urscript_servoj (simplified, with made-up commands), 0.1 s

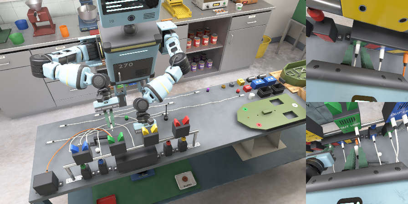R joints 139 47 -109 113 -112 68 -108, 585 -217 195, 61 0 -79, 0 -100 0, 10. L joints 120 -4 -113 68 -116 61 -95, 653 -56 55, 61 -1 -79, 0 -100 1, 21. Torso joints 426. Base. Camera 1266 -195 952, -70 19 -69, 29 96 -3
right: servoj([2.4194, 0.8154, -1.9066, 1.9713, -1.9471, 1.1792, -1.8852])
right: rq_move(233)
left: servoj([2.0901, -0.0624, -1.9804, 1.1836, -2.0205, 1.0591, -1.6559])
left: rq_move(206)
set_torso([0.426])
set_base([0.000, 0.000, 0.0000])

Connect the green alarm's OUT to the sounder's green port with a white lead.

right: servoj([2.4188, 0.8149, -1.9066, 1.9702, -1.9468, 1.1789, -1.8856])
right: rq_move(255)
left: servoj([2.0900, -0.0644, -1.9833, 1.1865, -2.0285, 1.0579, -1.6490])
